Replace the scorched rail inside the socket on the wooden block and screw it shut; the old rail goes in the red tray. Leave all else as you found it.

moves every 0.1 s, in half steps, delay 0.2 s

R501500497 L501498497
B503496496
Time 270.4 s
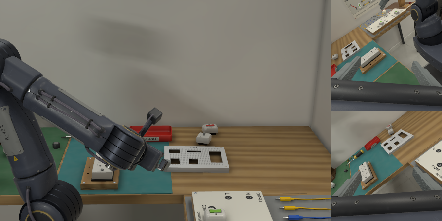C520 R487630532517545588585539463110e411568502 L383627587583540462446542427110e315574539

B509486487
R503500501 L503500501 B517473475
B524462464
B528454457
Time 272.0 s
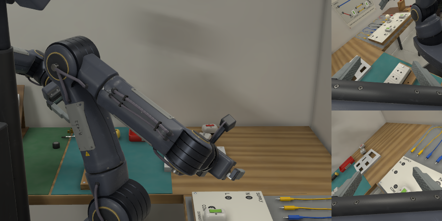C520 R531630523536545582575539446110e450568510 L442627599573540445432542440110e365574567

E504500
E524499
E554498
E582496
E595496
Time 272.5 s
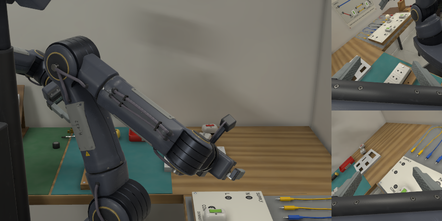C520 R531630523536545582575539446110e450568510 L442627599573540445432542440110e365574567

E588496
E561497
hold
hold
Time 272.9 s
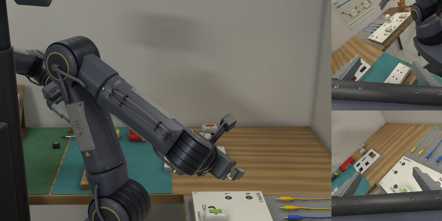C520 R531630523536545582575539446110e450568510 L442627599573540445432542440110e365574567

hold
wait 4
L502498500
L507496502501498498500
L516492508504494493500
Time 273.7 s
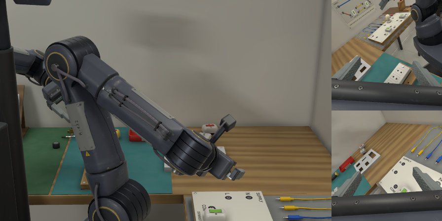C520 R531630523536545582575539446110e450568510 L442627599573540445432542440110e365574567

L526486514506488490500
L536480522507484486500e492502500
L544476528508480484500e488504503
L548470535508476482500e490504502
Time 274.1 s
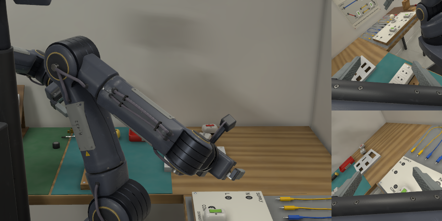C520 R531630523536545582575539446110e450568510 L445626601577538450437546438110e365574567

L551462541507472478500e492502502
L551456549507468478500e490502502
L549452556507464478500e488502501
L546446561504458476500e487504499
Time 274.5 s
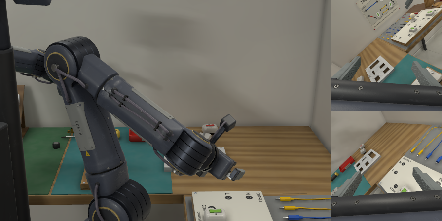C520 R531630523536545582575539446110e450568510 L456619609589529466455557431110e363575568

L539446564500456477500e485504500
L527446567497454480500e485504500
L519450569492450484500e485504500
L509458568488450486500e483504498
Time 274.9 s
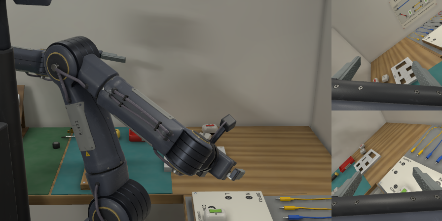C520 R531630523536545582575539446110e450568510 L466608622599513495487564424110e360576568

L497470563484450492500e484504500
L489484556478452495500e483504498
L483498546473454500500e485504498
L477512531470458505500e483504498
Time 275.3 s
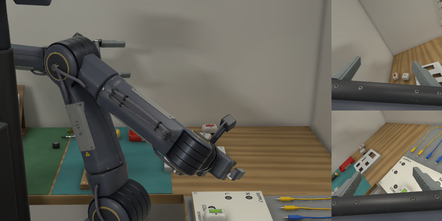C520 R531630523536545582575539446110e450568510 L469600637595505530522557420110e357577568

L473524517467462508500e483504498
L471536501464468513500e485504498
L471546484463474517500e487504497
L473552468462480520500e487504497
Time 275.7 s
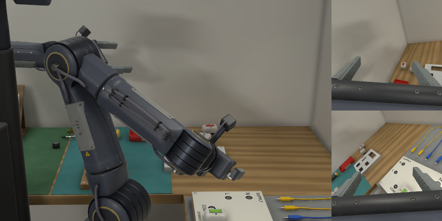C520 R531630523536545582575539446110e450568510 L465602644581518555546540420110e353578568

L474554453460486522500e487504499
L475554442463492524500e488504501
L477554434465498525500e490506502
L479550425465504525500e493506504
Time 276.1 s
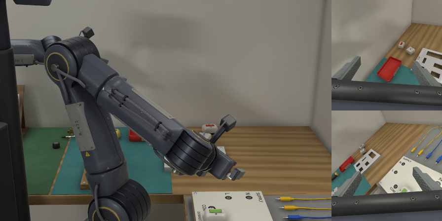C520 R531630523536545582575539446110e450568510 L459613638567546558554524419110e350578567

L482544420467508525500e493506506
L482536422470510522500
L481530424472512521500
L483520432478514518500
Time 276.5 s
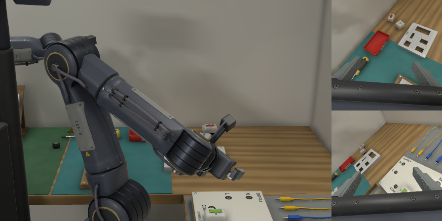C520 R531630523536545582575539446110e450568510 L454624623557571542549513414110e348579568

L486514444481512513500
L489510457486510510500
L492506469492508508500
L496502483495504505500
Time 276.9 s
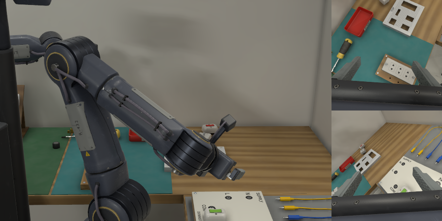C520 R531630523536545582575539446110e450568510 L450630608549584524539503408110e347580568

hold
hold
R498500500500498500460 L499500502500500500460
R493500512503494503460 L494508516500504500460
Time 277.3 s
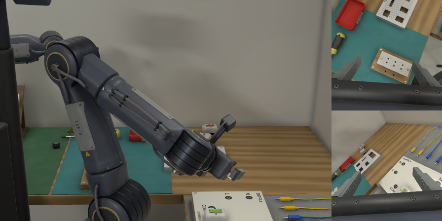C520 R531630523536545582575539446110e450568510 L449631604546587518536500407110e347580568

R486498528504486507460 L488516536500506500460
R475498549507476511500 L482526558500510498460
R469500564508470515460 L477534574500514498460
R465500573508464516500 L473540583500514498461
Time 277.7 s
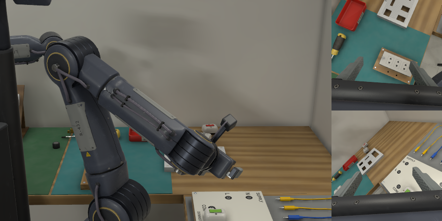C520 R529630526530544584576542451102e450568508 L447632608547587517533500406092e347582571

R462498578511462518500 L472542587502514500500
R460496580513460519500e553488464 L471542592502516500500
R459496576511460518500e564488467 L473540589500516498500
R459496576511460518500 L471542590500516498500
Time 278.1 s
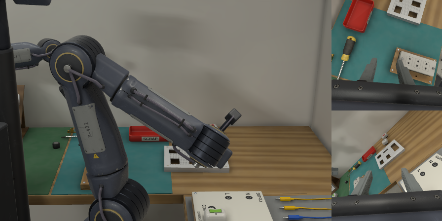C520 R522630542502540592580554475062e455566500 L442641626549586511523500403038e344593583

R461496574511462518500 L472540587502516500500
R463496573511462518500 L473540583502514500500
R461496576511460518500 L475538581501514498500
R463496573511460520500 L481528563501512498500
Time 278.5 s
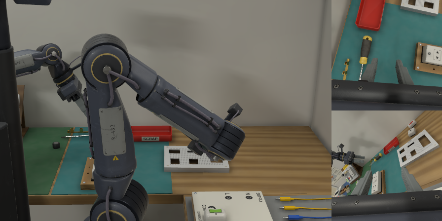C520 R514629560469531590575566503062e471564492 L436650647551586505510499401039e345607595

R463494573511460520500 L486520545502508500500
R464494571511460518500 L493510522
R464496571511460518500
R466496570509460518500
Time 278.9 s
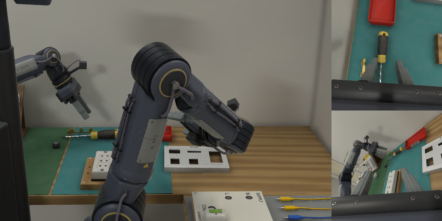C520 R505629577440517578560574530062e499568487 L432657661553585500501499400039e350617602

R466496570508462516500
R469496566508464516500
R472496561508466516500
R479498547507474513500
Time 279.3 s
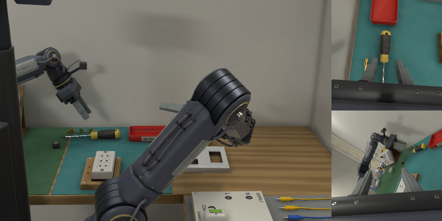C520 R498628593417502556537578551062e529584496 L432658662552585501501500400039e351618603

R485498531504482507500
R491498513503492503500
hold
R500498498
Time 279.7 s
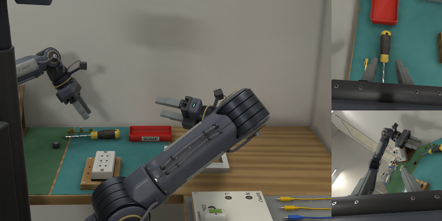C520 R493627604408492537518578560062e540598511 L432658662552585501501500400039e350618603

hold
hold
hold
R499498496
R499496496 L500496498
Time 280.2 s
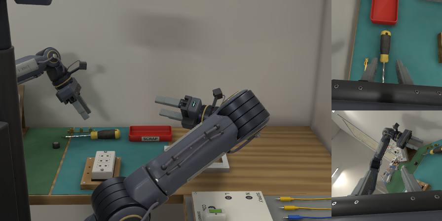C520 R493627605408491537517577561062e540599512 L432658662553585501501500400039e350618603

hold
hold
hold
L502508500
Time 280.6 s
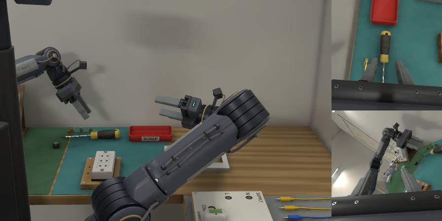C520 R493627604408491537517577561062e540599512 L432658662553585501501500400039e351617603

L508518500
L515534502500498500500
L517544504500496500500
L515550502
L511552501500498500500
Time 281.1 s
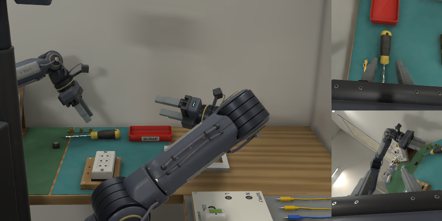C520 R493627604408491537517577561062e540599512 L434662663552585501502500400039e351619604

L504548501
L500536500
L500526498
L500516498
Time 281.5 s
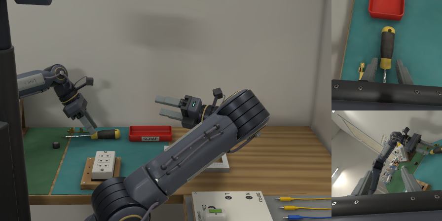C520 R493627604408491537517577561062e540599512 L437673663552585502504500400039e352624606

L500506498
L500502498
hold
L498498499500500500462
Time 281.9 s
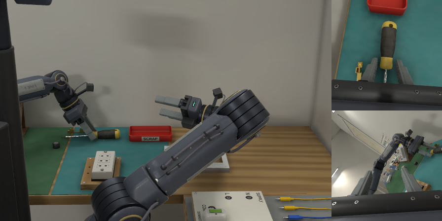C520 R493627604408491537517577561062e540599512 L437677663552585502504500400039e351626606

hold
hold
L500498498
hold
hold
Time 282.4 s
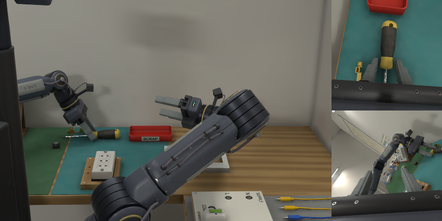C520 R493627604408491537517577561062e540599512 L437678663552585502504500400029e351626606

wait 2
L498484499
L495466497
L494444493502500500500
L497428486504502499500
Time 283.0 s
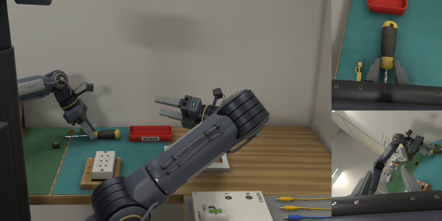C520 R493627604408491537517577561062e540599512 L437677663552585501504499400027e351626606

L505420472508504500500
L517422461512506499500
L530424447515510500500
L540430438516512500500
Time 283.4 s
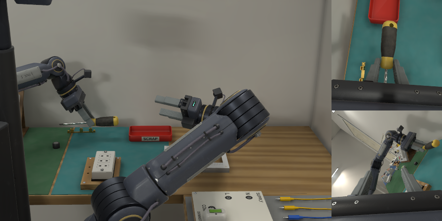C520 R493627604408491537517577561062e540599512 L436662660552585504502503400027e350618603

L545430433521512501500
L545434433521512501500
L548438430525514500500
L550444430531518500500
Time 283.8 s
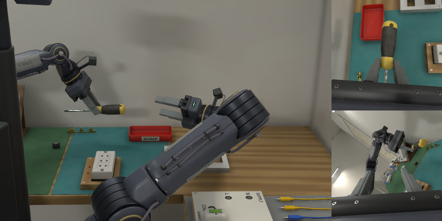C520 R493627604408491537517577561062e540599512 L444647648553584511494516401027e349607597

L553446425535522499500
L555452422539524500500
R498500499 L552458427540524502500
R496500501 L547462433538522503500
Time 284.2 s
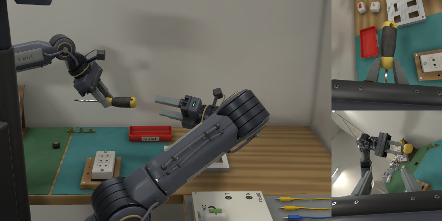C520 R493627604408491537517577561062e540599512 L455634632555580522482538409027e351597590

R495500503 L533472451529516501500
R493500504 L522480466519510501500
L510488483508504500500
R498498499 L502496493502502500500
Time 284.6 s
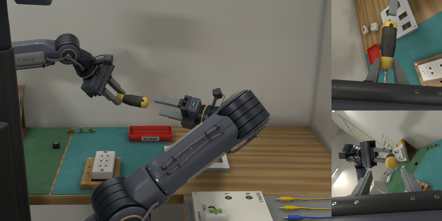C520 R493627605408491537517577561062e540599512 L465627618558573535468560427027e354589584

L498500499
L498500499500500500500
R496498499 L498498499
R484496502e503504503
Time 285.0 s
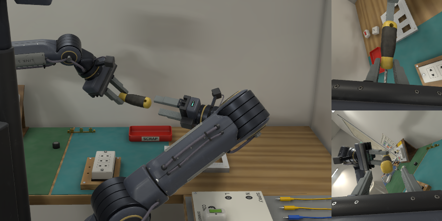C520 R492627605408491537517577561062e540599513 L467626616559572536466563430027e355588583

R469494508e500502508
R449494517498500499500e494498516
R434492523
R431492521
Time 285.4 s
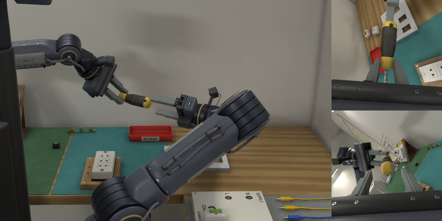C520 R489627606408491537517577561062e540599513 L467625616559572536466563430027e355587583

R441492519
R458494513
R477496506
R490498502
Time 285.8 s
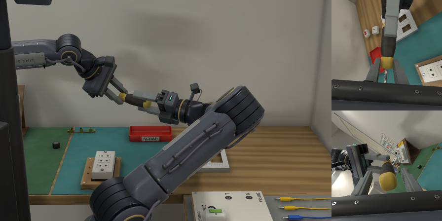C520 R475625612407492537517578560062e538599518 L467626616559572536466563430027e355588583

hold
hold
R500498498502500500460
R499498496502500500460
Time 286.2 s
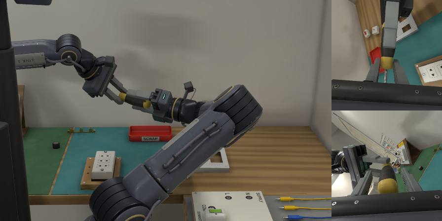C520 R472625613407492537517578560062e537599520 L467626616559572536466563430027e355588583

R499500496500500500460
hold
R498498499500500498460
R498498499500500500467
L500500498502500500524
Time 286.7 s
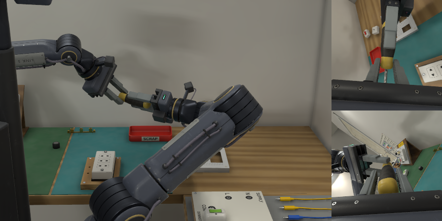C520 R472625613407492537517578561033e538599520 L467625616559572536466563430027e355588583

R498498499500500500500
L500498498500500500500
hold
hold
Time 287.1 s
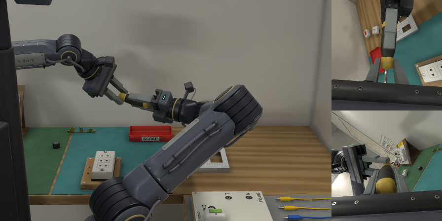C520 R473625613408492537518578561029e537598520 L467626616559572537466563430026e355587583

R500498498
hold
hold
L493492496
L485482489
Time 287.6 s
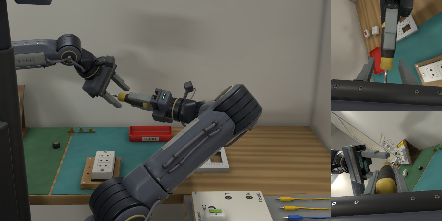C520 R472625613407492537518578560029e537598520 L467625616559572536466563430051e355587583

L473470482
L460462481498496499500
L446470489491488496500
R497498497501500496500 L435488502484478494500
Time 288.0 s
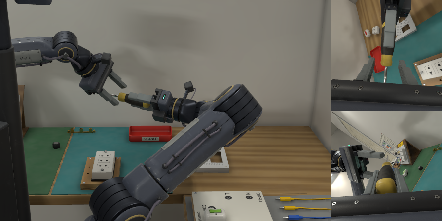C520 R472625613407492537518578560029e537598520 L464622614559572536466563430051e352586580

R492500492501500487500 L426512518477468491500
R488502484500500477500 L418532533470458489500
R484504479502500467500 L414546542466452488500
R482504476502498458500 L414550544466450488500
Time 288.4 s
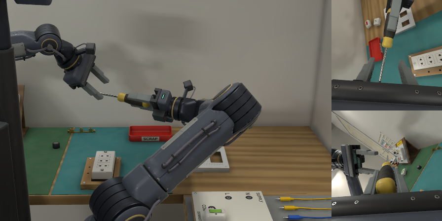C520 R472625612407496537521577561029e536596519 L450619615556574537481555419051e342584571

R479502472502496452500 L412552545467448485500
R480504470502496450500 L412552545469446485500
R480504468500494452500 L412550545470446487500
R482504469500492452500 L414550544470446487500
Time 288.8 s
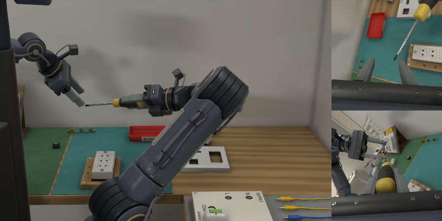C520 R468626607410524536542567561029e527585513 L432630625550578538519533407051e335585564

R483502471499490453500 L423544540476452487500
R484502469498490451500 L431540536479456489500
R485502467499488453500 L452528524486468493500
R488500468497486455500 L472516513491480496500
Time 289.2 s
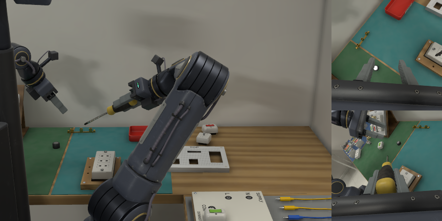C520 R464627601423556530560548564029e516576507 L414641636543582538557509418051e331585560

R488500468495486456500 L487506505
R486500468495486454500 L496500501500498500500
R488498468495484454500
R490498468493484456500
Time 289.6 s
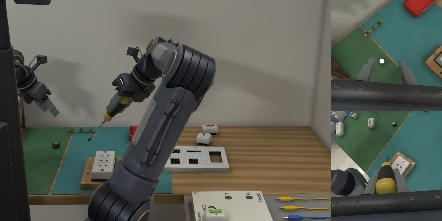C520 R461628594444580522567528569029e509572505 L406646640539584538570500428051e330586561

R490498468491482455500
R488496468489482455500e486504543
R490496469488484462500
R491496473490486468500
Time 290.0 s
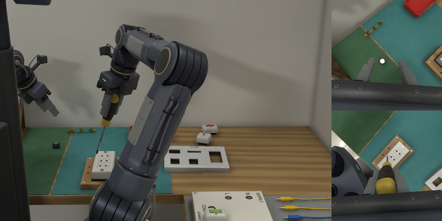C520 R458628588473596511564509577029e505571510 L406646640539584538570500428051e330586560

R493496481492490477500
R497496486494494485500
hold
hold
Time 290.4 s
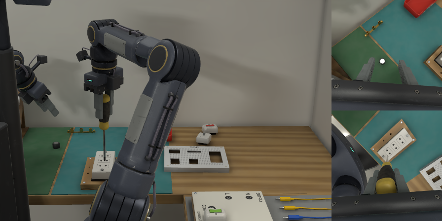C520 R456627583497600501557500582029e502572517 L406646640539584538570500428051e331586560

hold
hold
hold
R501500496500498500500
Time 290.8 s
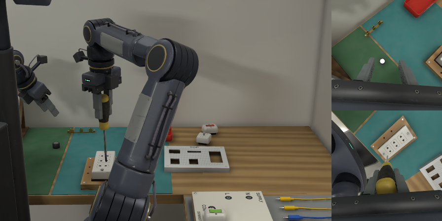C520 R456627582500600500556500583029e501572518 L406646640539584538570500428051e331586560

hold
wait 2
R495504495
R490510492
R489512488498500500500
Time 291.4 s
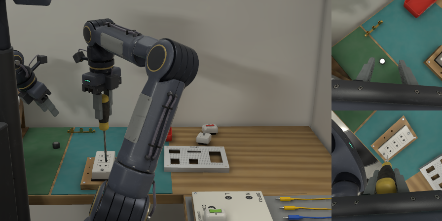C520 R456627582500600500555500583029e501572518 L406646640539584538570500428051e331586560

R491512490
R494512493
R497512497
R501510498
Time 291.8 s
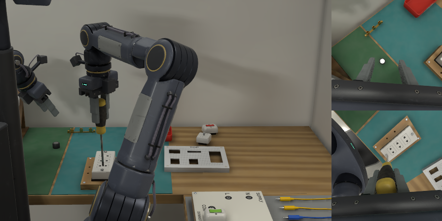C520 R453630580500600499555501583029e501572519 L406646640539584538570500428051e331586560

R501510498499492502500
R502510500500452500500
R502510500500408500500
R502510500500388500500e519512518
